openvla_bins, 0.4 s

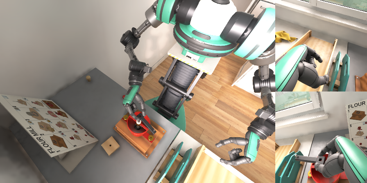R 12 107 585, 46 87 18, -78 49 -39, 9, tips 15 30 124, 15 62 125, 7 45 63, -10 43 56, -22 42 51. L 329 241 527, -74 36 56, 2 -82 57, 24, tips 15 -20 124, 15 -74 125, 6 -43 74, -10 -40 66, -22 -39 60. Base. Camera 775, 5 -57 -82

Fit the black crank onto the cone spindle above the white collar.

125 131 127 127 130 119 0 128 128 128 128 128 128 128 128 128 128 128 128 128 128 128 128 128 128 128 128 128 64 128 128 128 128 128 128 128 128 128 128 128 128 128 128 128 128 128 128
